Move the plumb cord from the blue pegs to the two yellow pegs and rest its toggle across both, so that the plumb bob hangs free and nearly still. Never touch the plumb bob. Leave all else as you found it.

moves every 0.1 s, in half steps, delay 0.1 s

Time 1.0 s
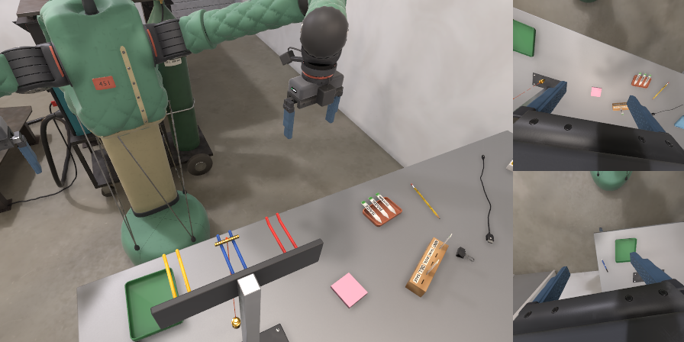C545 R373616358500600500587500549110e249581376 L532612395500600500587500549110e548576520

R500498503 L500498503
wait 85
L493492493497500500460
L485484479496500498460
L474478460495502496460
L466472446493502497479
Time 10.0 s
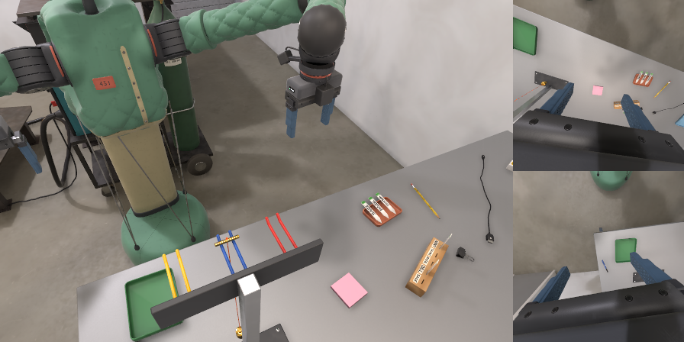C545 R373616358500600500587500549110e249581376 L530610392501600498587500549076e547576518

L455468431492504496500e469480426
L451464422489504495500e463476418
L446464418488504494500e460478413
R498496504 L448466417488502494500e457484413
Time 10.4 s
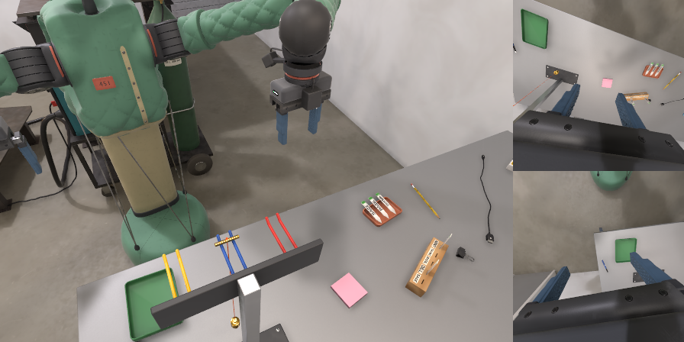C545 R373616358500600500587500549110e249581376 L521604377504600493588500547066e542571507

L448468417489502495500e453486411
L448472417489504495500e451488412
L449474416488504494500e450492413
L447478413488504494500e446494411
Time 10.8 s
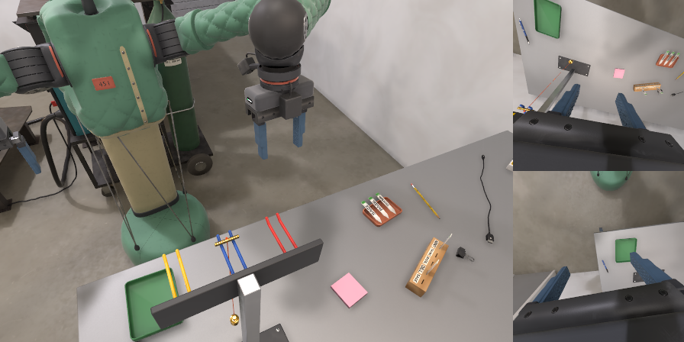C545 R373616358500600500587500549110e249581377 L511599359507599486589500545066e534567492

L447480413486504495500e443498410
L448482414488504497500e440500413
L448484414486502495500e437504412
L449486416488502494500e435506414
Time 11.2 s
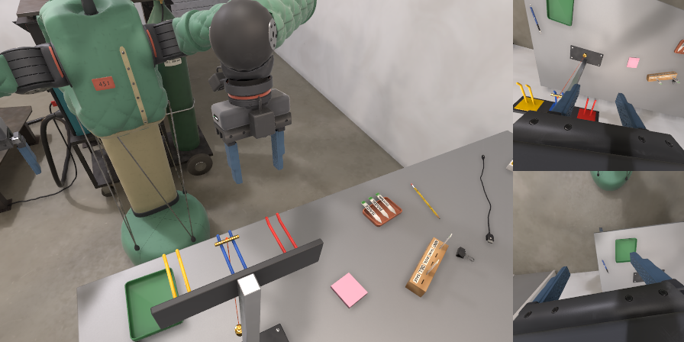C545 R373617358500600500587500549110e249581376 L500595340510597478590500543066e524564477

L452490423489504495500e436508418
L458494432490504497500e439512426
L467496447492502496500
L476496463493502497500
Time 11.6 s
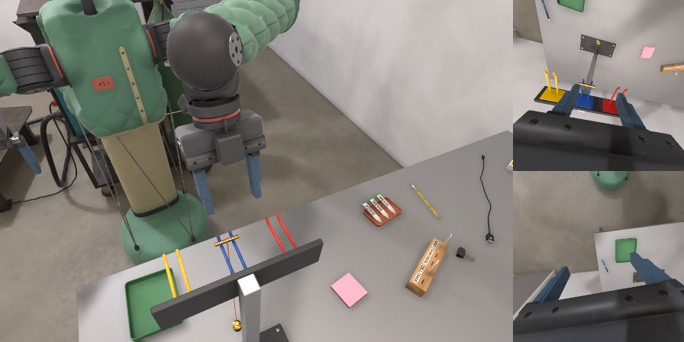C545 R373617358500600500587500549110e250580376 L491594323513595472591500541066e513563463

L486496478
L492498489496500498500
L498496497
hold
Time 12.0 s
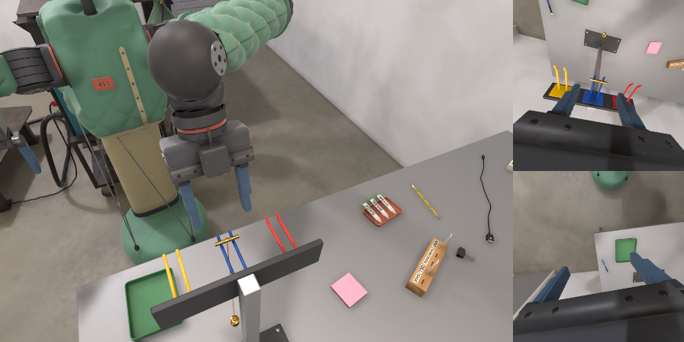C545 R373616358500600500587500549110e250580376 L487594318514594469591500540066e508564459

hold
L500498503
hold
hold
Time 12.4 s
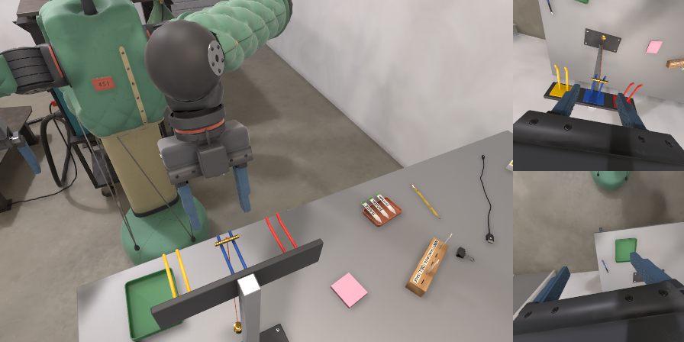C545 R373616358500600500587500549110e250580376 L487594318514594469591500540066e508564458

L503496508
L504494509
hold
hold
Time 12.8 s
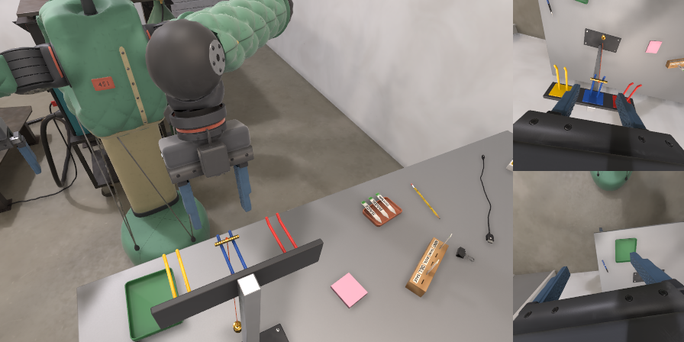C545 R373616358500600500587500549110e250580376 L488594318514594469591500541066e508564458

hold
L501510502
L502522499
L505538496
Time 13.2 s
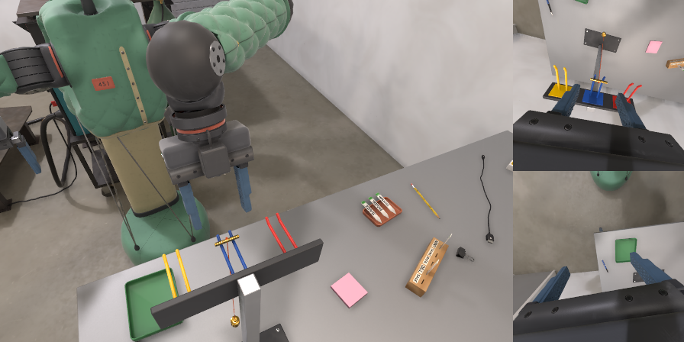C545 R373616358500600500587500549110e250580376 L488595318514594469591500541066e508564458

L505546494e492530476
L505550494e492530476
L504540495
L503528498
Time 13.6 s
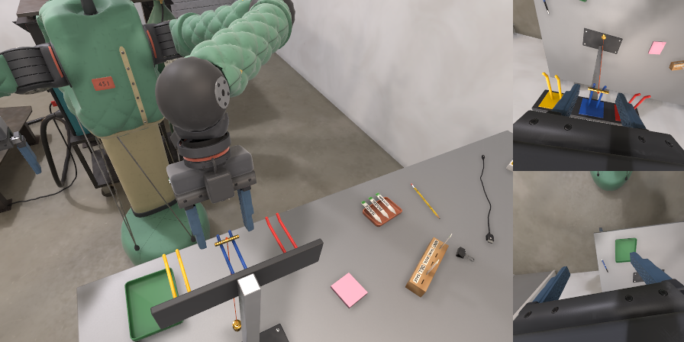C545 R373616358500600500587500549110e250580376 L488605316514594469591500541066e509568457

L503518500
L501508502
hold
hold
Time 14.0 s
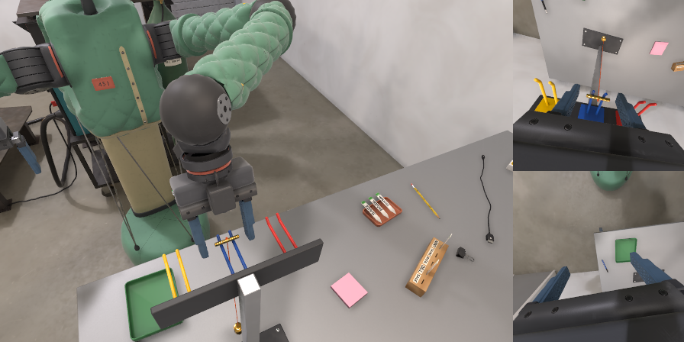C545 R373616358500600500587500549110e250580376 L489608315514594469591500540066e510570457

hold
hold
L501496504500500500463
hold
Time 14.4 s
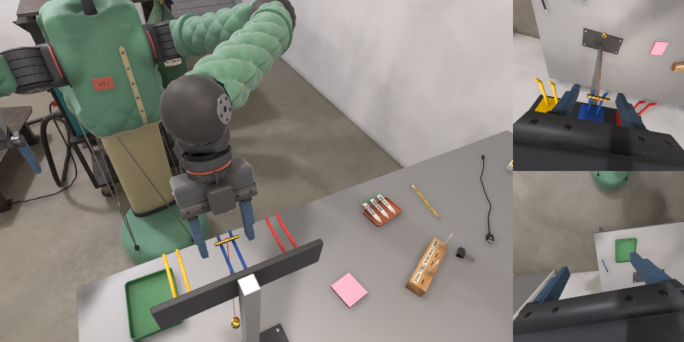C545 R373616358500600500587500549110e250580376 L489608315514594469591500541066e510570457

hold
hold
hold
hold
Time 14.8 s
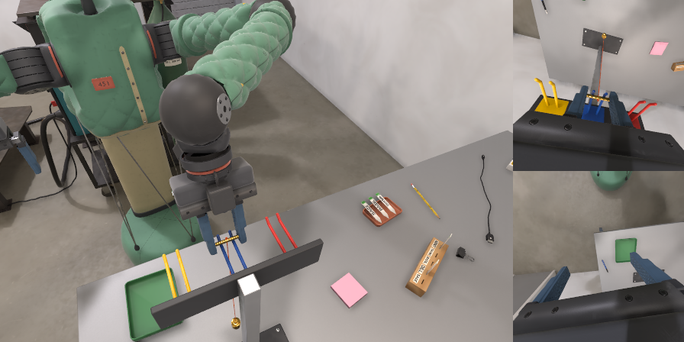C545 R373616358500600500587500549110e250580376 L489608315514594469591499540038e510570456

hold
L502488503
L502478503
L501472504
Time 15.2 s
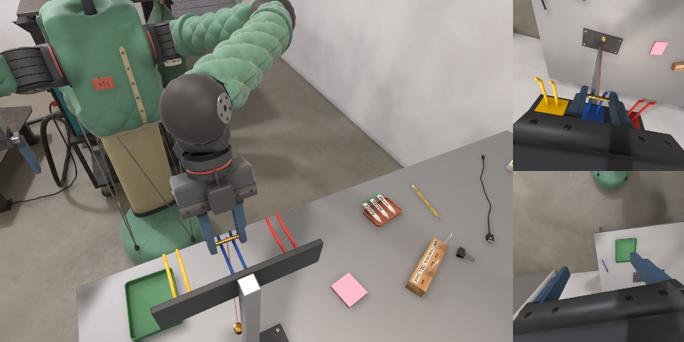C545 R373616358500600500587500549110e250580376 L489607315514594469591499541038e510570456

L499474506
L499480506
L501488504
hold
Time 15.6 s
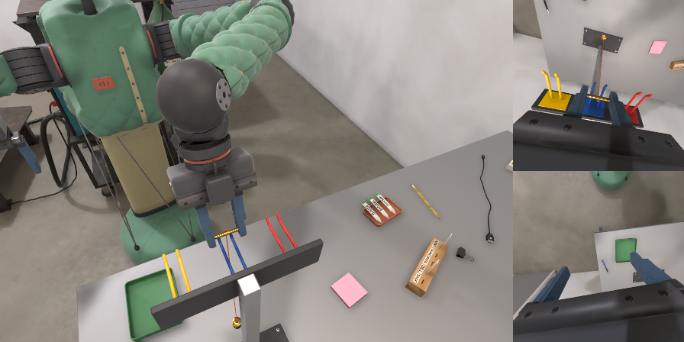C545 R373616358500600500587500549110e250580376 L489603315514594469591499540038e509569456

hold
hold
hold
L499496508
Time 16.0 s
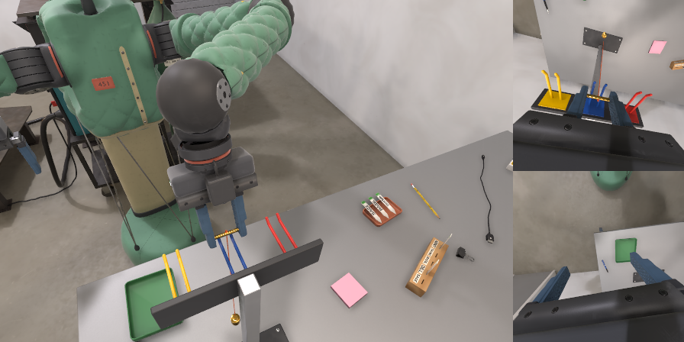C545 R373616358500600500587500549110e250580376 L489603315514594469591499540038e509569456

L497496512
L496496515
L496496515
L494496516e491504491
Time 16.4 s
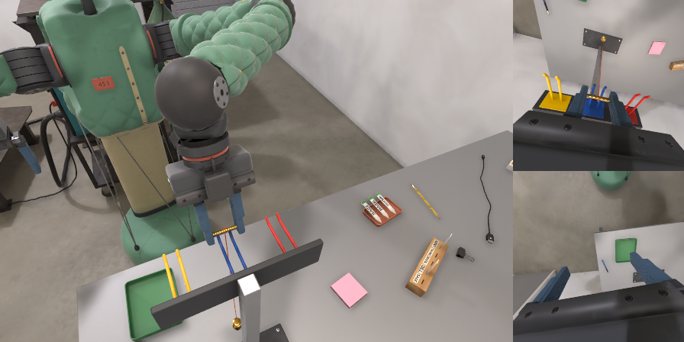C545 R373616358500600500587500549110e250580376 L488603317514594469591499540038e510568457

L492496516
L489494515
L486494515
L481496514
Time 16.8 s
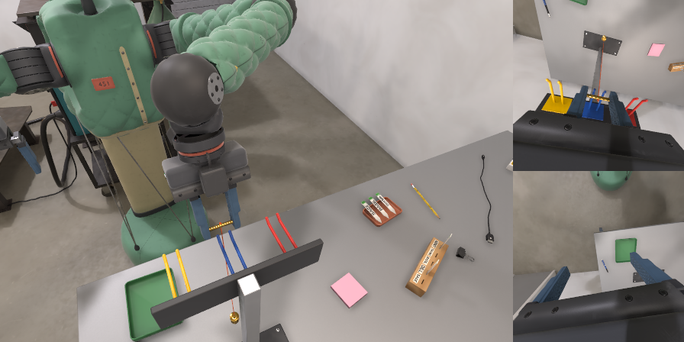C545 R373616358500600500587500549110e250580376 L486603319514594469591499541038e511567459

L477496512
L473496510
L470496509
L467496506
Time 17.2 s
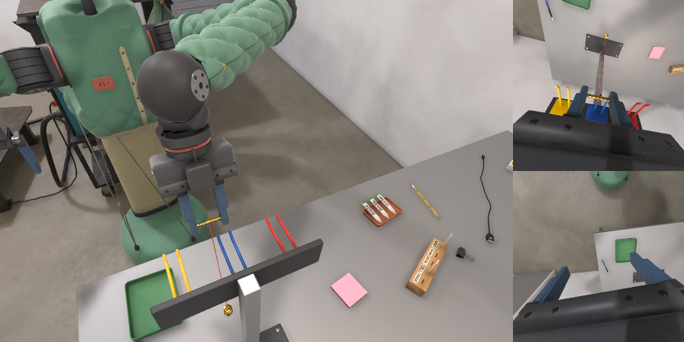C545 R373616358500600500587500549110e250580376 L481603320514594469591499541038e511566459

L468496503
L469496498e472506471
L470496492e468508466
L472494488e466510463
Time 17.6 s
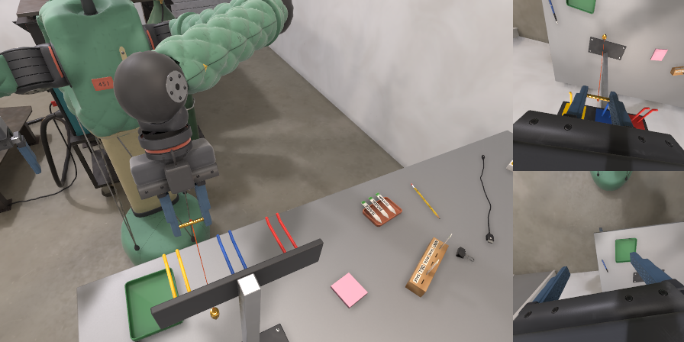C545 R373616358500600500587500549110e250580376 L474603320514594469591499540038e508565458

L474496484e464510464
L479498481
L486496481498500501500
L489500481
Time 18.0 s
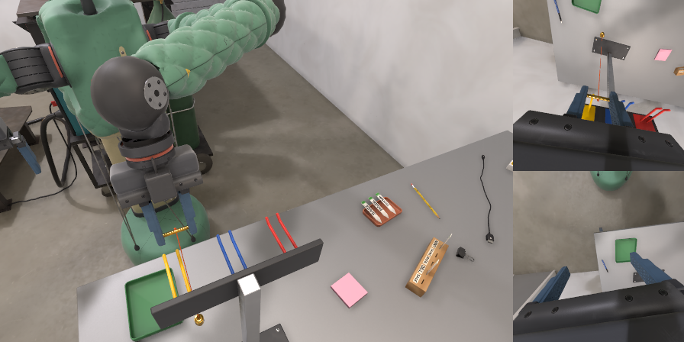C545 R373616358500600500587500549110e250580376 L469603315514594469591499541038e504565454

L494500482
L497502482
L500504483
L503508483
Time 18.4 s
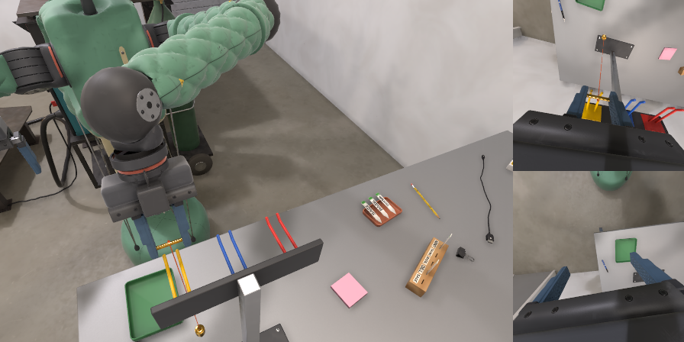C545 R373616358500600500587500549110e250580376 L468604311514594469591500540038e500566450

L506510484
L508510487
L507510490
L507508493
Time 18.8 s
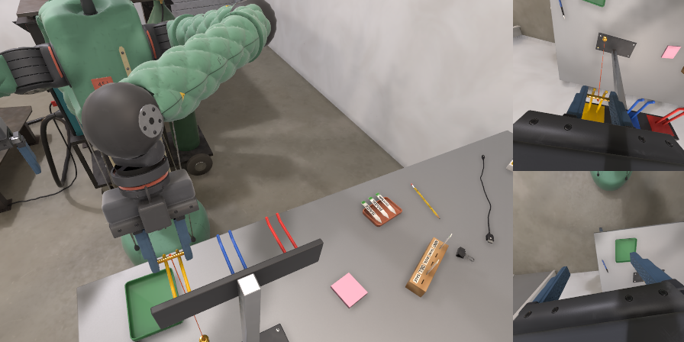C545 R373616358500600500587500549110e250580376 L469607307514594469591500540038e498569447

L505504496
L503500500
hold
L502498503
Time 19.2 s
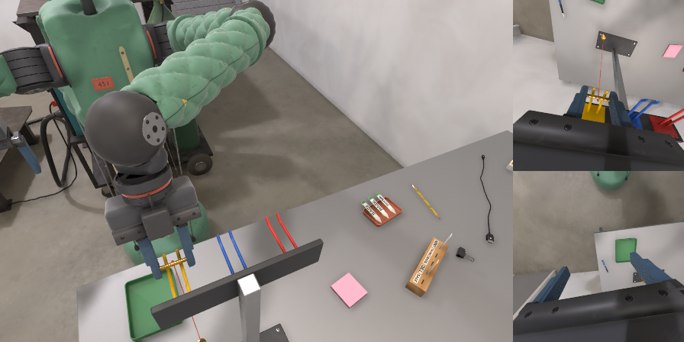C545 R373616358500600500587500549110e250580376 L470608305514594469591500540038e497570445

hold
hold
hold
hold
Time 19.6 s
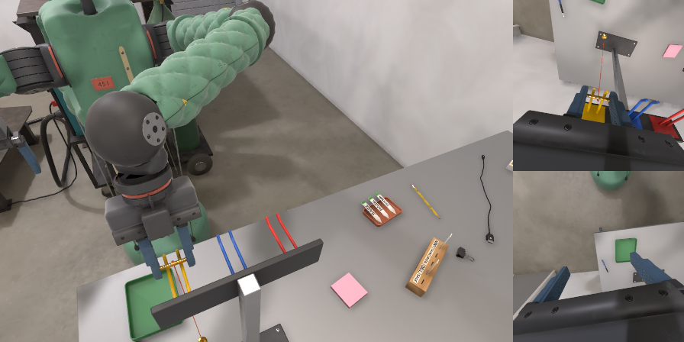C545 R373616358500600500587500549110e250580376 L470608305514594469591500540038e497570445

hold
hold
L502498503500500500528
hold
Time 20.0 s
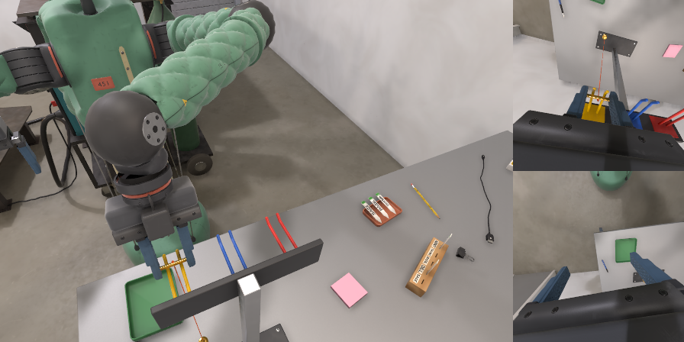C545 R373616358500600500587500549110e250580376 L470608305514594469591500540038e497570445

hold
hold
L499496506
hold
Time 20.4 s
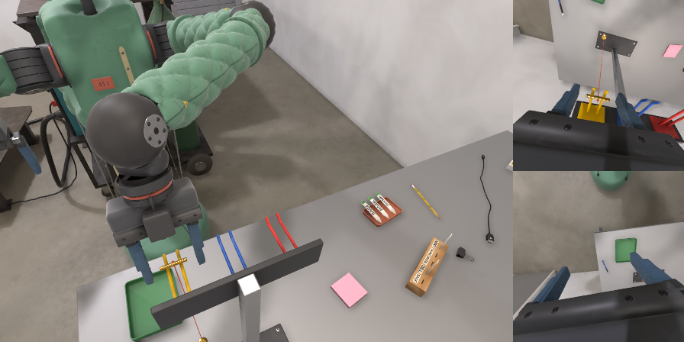C545 R373616358500600500587500549110e250580376 L470609305514594469591500540066e497571445

L499490508
L498480511
L494466519e483490493
L489450533
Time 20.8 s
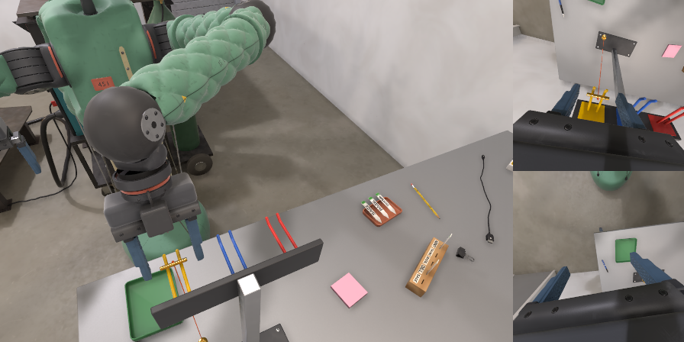C545 R373616358500600500587500549110e250580376 L469607306514594469591500540066e497570446

L480436551
L472432574
L468438582e514470529
L472456577e514476527
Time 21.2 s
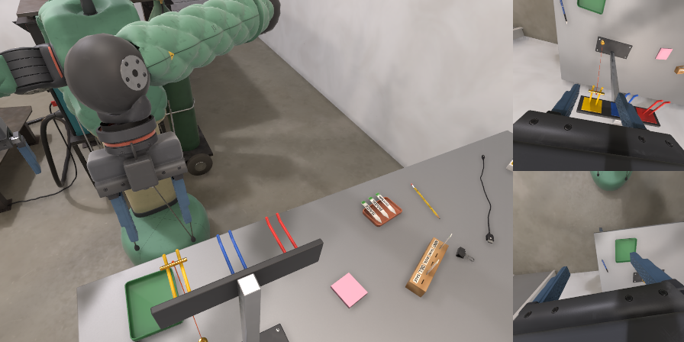C545 R373616358500600500587500549110e250580376 L465595317514594468591500540066e500562452

L477474561e509488516
L483486542
L492494523
hold
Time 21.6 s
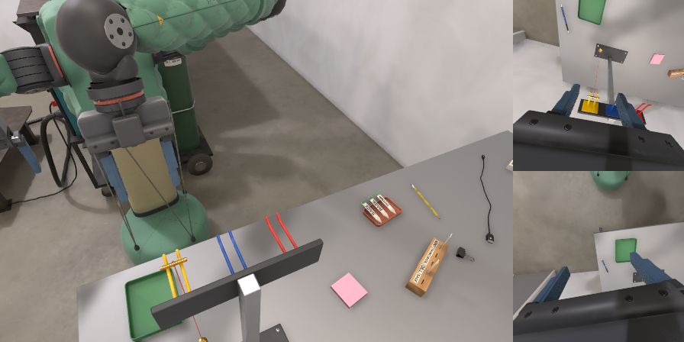C545 R373616358500600500587500549110e250580376 L460590328514594468591500540066e504557460

hold
hold
hold
hold
